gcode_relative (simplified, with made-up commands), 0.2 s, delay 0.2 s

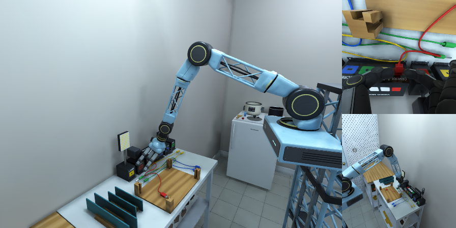R 812 -107 61, 37 -5 -93, 24 97 4, 24, tips 0 -25 157, 30 124 157, 0 22 160, -30 126 155. Camera 381 921 710, 27 -92 -28, -96 -29 1

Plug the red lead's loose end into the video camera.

G91 G1 X-3.7 Y0.6 Z13.6 A0.0 B0.0 C0.0 S24.6
M100 (thumb) 0.0 0.2 0.9
M100 (index) 0.0 1.4 0.6
